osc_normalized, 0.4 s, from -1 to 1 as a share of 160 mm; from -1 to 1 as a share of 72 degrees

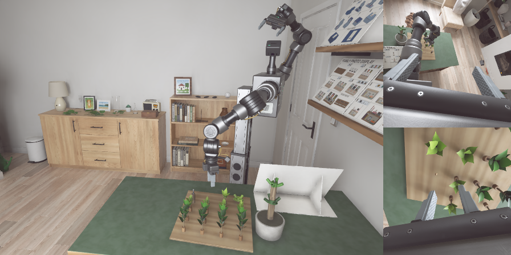R -116 -715 983, 1 5 -100, 61 -79 -3, 44. L 30 -177 1772, -32 -74 -59, -93 13 35, 110. Base. Camera 248 -1785 1627, -39 87 -29, 91 41 1

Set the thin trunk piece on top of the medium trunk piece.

[-0.509, 0.101, -0.317, -0.026, 0.005, 0.207, 0.19, 0.000, 0.000, 0.000, 0.000, 0.000, 0.000, -1.00, 0.000, 0.000, 0.000]
